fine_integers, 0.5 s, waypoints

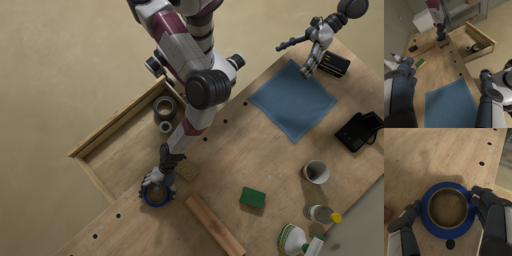R 482 -631 190, 27 -66 -70, -86 -49 13, 100, tips 0 -63 145, 23 54 147, 0 55 147, -23 59 146. L 462 48 435, -5 -89 -46, -87 26 -42, 126, tips 0 76 145, 23 -74 147, 0 -74 147, -23 -74 147. Camera 554 -487 1306, -16 13 -98, 66 75 -1
48186,-63128,18987,22079,-12030,8267,9988,0,-6287,14549,2303,5448,14701,0,5471,14682,-2303,5929,14649,46234,4805,43507,11264,-19930,11739,12610,0,7575,14485,2303,-7410,14652,0,-7410,14652,-2303,-7410,14652

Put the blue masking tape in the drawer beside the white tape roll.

47811,-62797,21987,22084,-12037,8258,7751,0,-2870,14493,2303,3562,14682,0,3451,14620,-2303,3082,14630,46246,4784,43503,11268,-19933,11735,12610,0,7575,14485,2303,-7410,14652,0,-7410,14652,-2303,-7410,14652
